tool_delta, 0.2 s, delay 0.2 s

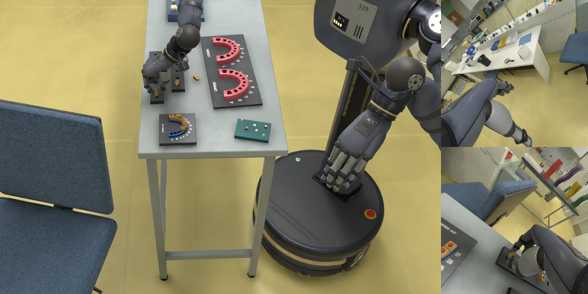R -169 1139 1232, 0 100 0, -99 0 -10, 1, tips 15 35 124, 16 58 125, 6 44 68, -10 40 60, -21 40 54. L 287 844 701, 0 100 0, 73 0 69, 96, tips 15 12 123, 21 -106 124, 4 -106 125, -13 -107 122, -28 -104 102. Base. Camera 1178, 2 75 66, 100 -3 0

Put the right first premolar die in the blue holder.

R500500498500500500499t502511496i501490496m500500495r500501497l500500498 L500500500 B500500500
